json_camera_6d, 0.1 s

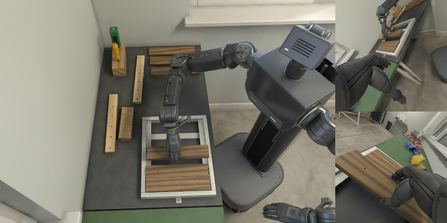R 50 183 1242, 15 53 83, 3 84 -54, 54, tips 13 6 105, 18 73 106, 3 73 106, -11 73 102, -23 71 92. L 405 373 992, 0 54 84, 88 40 -26, 81, tips 13 10 103, 18 -89 104, 3 -90 105, -11 -90 102, -24 -88 86. Base. Camera 1993, 0 -54 -84
{"right": {"position": [0.050, 0.183, 1.242], "rotation": [0.988, -0.111, -0.108, 0.035, 0.839, -0.543], "gripper": 0.054, "thumb": [0.013, 0.006, 0.105], "index": [0.018, 0.073, 0.106], "middle": [0.003, 0.073, 0.106], "ring": [-0.011, 0.073, 0.102], "little": [-0.023, 0.071, 0.092]}, "left": {"position": [0.405, 0.373, 0.992], "rotation": [0.472, -0.742, 0.477, 0.882, 0.396, -0.256], "gripper": 0.081, "thumb": [0.013, 0.010, 0.103], "index": [0.018, -0.089, 0.104], "middle": [0.003, -0.090, 0.105], "ring": [-0.011, -0.090, 0.102], "little": [-0.024, -0.088, 0.086]}, "base": [0.000, 0.000, 0.000]}

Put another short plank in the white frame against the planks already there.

{"right": {"position": [0.051, 0.187, 1.251], "rotation": [0.988, -0.124, -0.095, 0.052, 0.834, -0.549], "gripper": 0.039, "thumb": [0.013, 0.026, 0.102], "index": [0.018, 0.063, 0.105], "middle": [0.004, 0.065, 0.104], "ring": [-0.010, 0.069, 0.102], "little": [-0.023, 0.071, 0.092]}, "left": {"position": [0.405, 0.373, 0.992], "rotation": [0.472, -0.742, 0.477, 0.882, 0.396, -0.256], "gripper": 0.081, "thumb": [0.013, 0.010, 0.103], "index": [0.018, -0.089, 0.104], "middle": [0.003, -0.090, 0.105], "ring": [-0.011, -0.090, 0.102], "little": [-0.024, -0.088, 0.086]}, "base": [0.000, 0.000, 0.000]}
